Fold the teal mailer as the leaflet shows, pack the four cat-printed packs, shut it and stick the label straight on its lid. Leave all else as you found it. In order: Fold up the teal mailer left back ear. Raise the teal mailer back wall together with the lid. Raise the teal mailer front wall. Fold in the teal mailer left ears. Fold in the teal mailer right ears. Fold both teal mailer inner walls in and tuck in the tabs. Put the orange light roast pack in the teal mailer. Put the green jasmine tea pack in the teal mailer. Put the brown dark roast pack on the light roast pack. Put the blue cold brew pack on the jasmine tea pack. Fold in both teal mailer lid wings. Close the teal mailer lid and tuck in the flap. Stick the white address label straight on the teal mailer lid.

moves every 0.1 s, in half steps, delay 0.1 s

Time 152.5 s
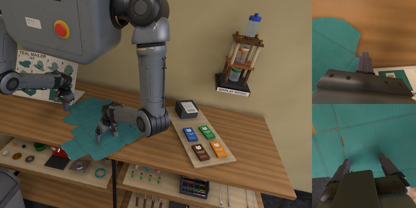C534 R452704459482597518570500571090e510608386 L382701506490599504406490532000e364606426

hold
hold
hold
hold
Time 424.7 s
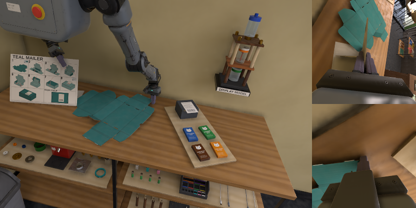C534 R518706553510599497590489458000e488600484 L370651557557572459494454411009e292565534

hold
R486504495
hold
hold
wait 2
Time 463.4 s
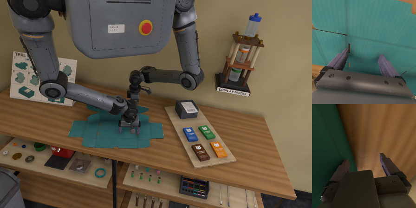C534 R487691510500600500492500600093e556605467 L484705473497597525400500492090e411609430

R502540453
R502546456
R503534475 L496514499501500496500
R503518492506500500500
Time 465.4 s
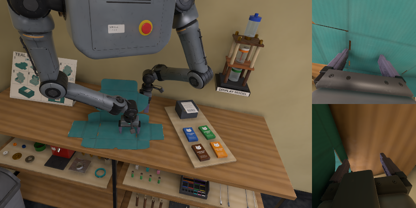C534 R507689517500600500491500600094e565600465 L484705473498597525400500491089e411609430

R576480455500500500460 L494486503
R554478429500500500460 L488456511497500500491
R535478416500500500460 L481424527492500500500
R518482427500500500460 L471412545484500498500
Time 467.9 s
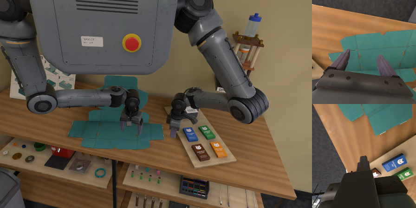C534 R543683443500600500523500597000e583584381 L489683449502600509403500523081e408610407

B494503490
hold
hold
L501500498498500499500
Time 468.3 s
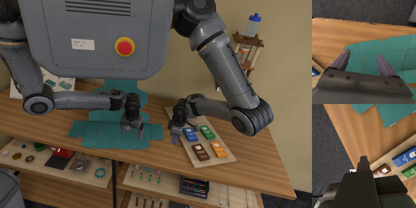C534 R544682436500600500528500596000e581584372 L490683444502600509404500528081e407610406

hold
hold
hold
hold
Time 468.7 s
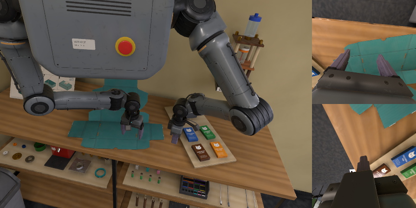C534 R544683436500600500528500596000e581584372 L490683444503600508404500528081e407610405

R494500504500504500500 L496500498500504500496
R460502523500522504500 L485506491498520504500
R422504543501540507500 L469512481498538508500
R404504555503548508500 L462514478498546510500
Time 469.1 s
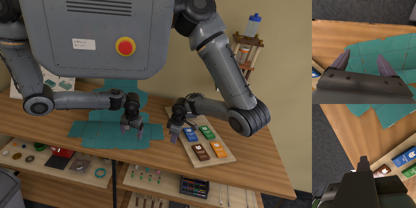C534 R541683438499600500535500594000e577587371 L489683443502600508406500534081e407610405

R404502555501550507500 L462514478498546508500
R408502554499548506500 L467512476497544507500
R406504555499546506500 L464512477495544506500
R406504555499544506500 L464512477495544506500
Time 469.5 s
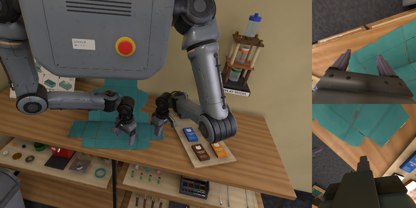C534 R519683450493600502566503575000e558599375 L481686438498600506424495564077e401610405

R407502554498544504500 L464514477496542505500
R407502554497542501500 L466514478495540502500
R408502554496540500500 L464512477493540501500
R407502554496538498500 L464512477493540501500
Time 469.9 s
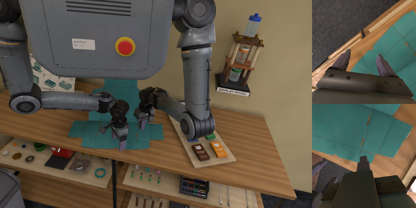C534 R498684462492600503587506548000e546606386 L473689432497600503449495586077e396609405

R407506554496536498540 L464514477494538499500
R418520559495538496540 L465514479495536497500e467490520
R430530560496538494540 L465512479495534497500
R458534549497526492540 L471510482495530496500
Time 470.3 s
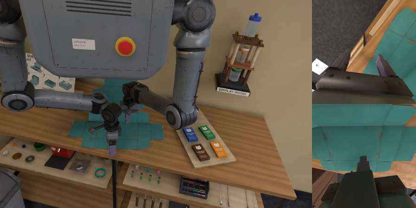C534 R478687474495600502598505520000e535611404 L465692427498600500477500597077e389608407

R484532530497514492540 L480508482496522494500
R498520514498506495540 L489506490
R502506505500502500540 L497502496500502500500
R503502499502500501540
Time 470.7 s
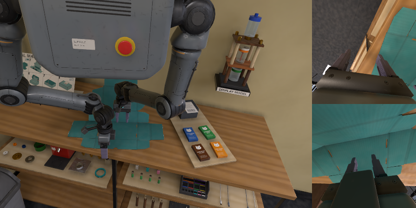C534 R472693482501600500600499506052e527611415 L460694424500600497493503600077e383605409

R501500498500500500528
hold
L499500502
hold
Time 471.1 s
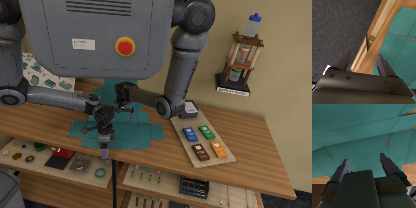C534 R472693482500600500600500506094e527611415 L460694424500600498493502600077e383606409

L500500500
R500520500 L499514502500498500500
R498554499 L501538507500492500500
R498564499 L501548507500490500500
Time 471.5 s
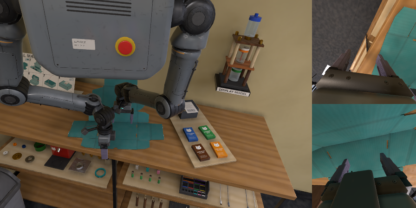C534 R472697482500600500600500506094e527611416 L460696424500600498492502600077e383605410

R498550499 L500540504
R498534499 L500524500
R500526500 L500510500
R502520501
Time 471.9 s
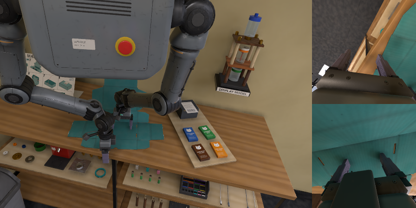C534 R472706482500600500600500506093e523610420 L461704425500600498488502599077e386606413

L499500502
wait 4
L497498501
hold
L497498501
hold
hold
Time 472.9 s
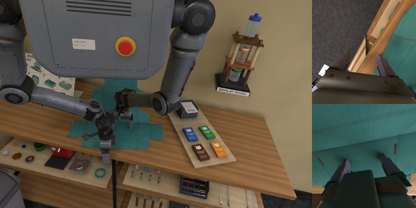C534 R472706482500600500600500506093e523610420 L461704425500600498488502599077e386606413

L497510501
L497520505
L499514513
L498504519
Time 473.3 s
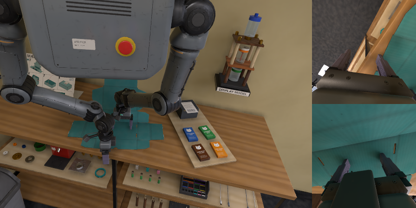C534 R472706482500600500600500506093e523610420 L461706426500600498488502599076e387606414

L496500522
L497500521
L497500521
hold
